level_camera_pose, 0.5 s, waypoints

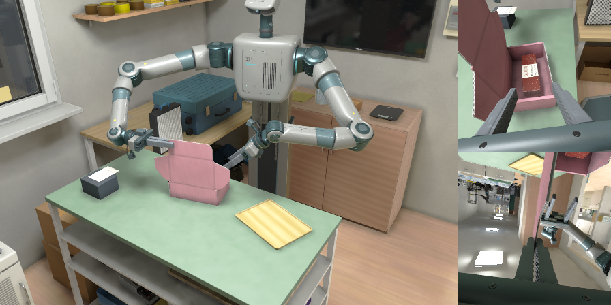R -247 734 1456, 94 0 -33, 33 0 94, 5. L -13 836 1474, -70 67 25, 33 0 94, 69. Base. Camera 1000, -1 47 88, 100 2 0
R438684614594500467533500594005 L497709619430567525533500594069 B500500500

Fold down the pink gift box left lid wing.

R439684617594500467532526591007 L499708616428565523531500595051
